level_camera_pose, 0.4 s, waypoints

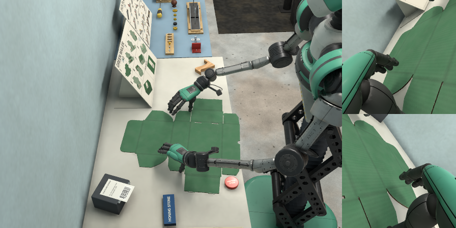R 6 1250 1330, -38 92 -12, -73 -38 -56, 96, tips 18 -9 123, 21 106 124, 4 106 125, -13 107 122, -28 104 102. L -36 1250 1027, -35 91 21, 55 38 -74, 96, tips 15 9 123, 21 -106 124, 4 -106 125, -13 -107 122, -28 -104 102. Base. Camera 2085, -3 69 72, 100 4 0
R502812582462592488427462444096t500500500i500500500m500500500r500500500l500500500 L491812507465591521555538426096t500500500i500500500m500500500r500500500l500500500 B500500500

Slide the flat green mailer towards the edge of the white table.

R502813582461591487427461444096t499501500 L491813507465591522555539426096t501498501 B491453505
